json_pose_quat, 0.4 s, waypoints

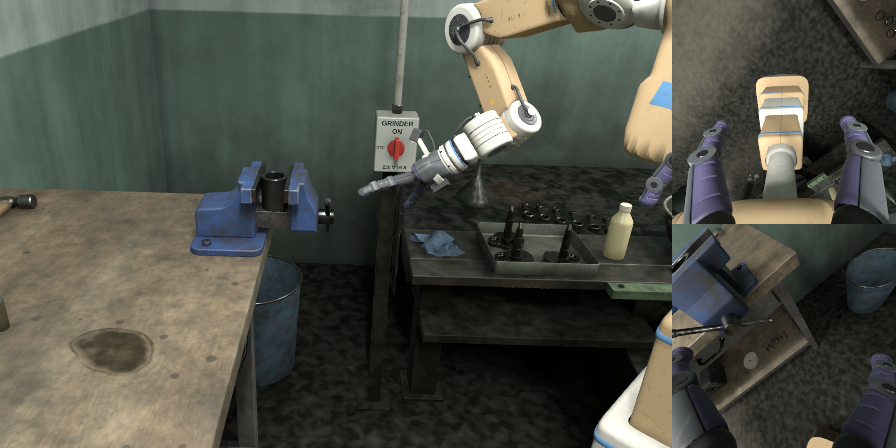R 161 -592 953, 44 -63 -64, -89 -18 -43, 126, tips 0 -102 126, 0 102 129. L 283 -25 1160, 0 0 -100, 0 -100 0, 126, tips 0 75 146, 0 -74 147. Camera 957 83 1400, -64 -64 -43, -72 70 3
{"right": {"position": [0.161, -0.592, 0.953], "rotation": [0.079, 0.645, -0.636, 0.416], "gripper": 0.126, "thumb": [0.000, -0.102, 0.126], "index": [0.000, 0.102, 0.129]}, "left": {"position": [0.283, -0.025, 1.160], "rotation": [0.001, -1.000, 0.000, 0.001], "gripper": 0.126, "thumb": [0.000, 0.075, 0.146], "index": [0.000, -0.074, 0.147]}}

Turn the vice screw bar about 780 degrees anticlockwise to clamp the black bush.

{"done": true}
